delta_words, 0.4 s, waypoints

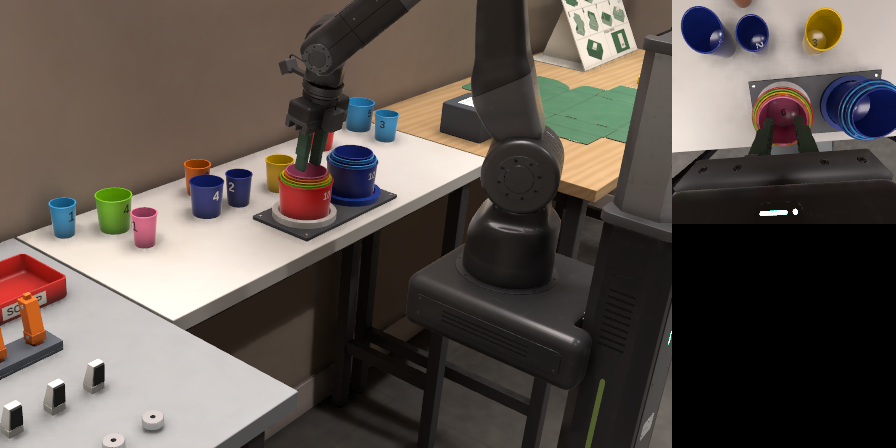R -13 566 1461, -12 99 10, 62 0 78, 28. Base. Camera 1478, 3 42 91, 100 -6 0

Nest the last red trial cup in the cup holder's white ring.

R right 3 up 21 away 62 tipaway 0 B500500500
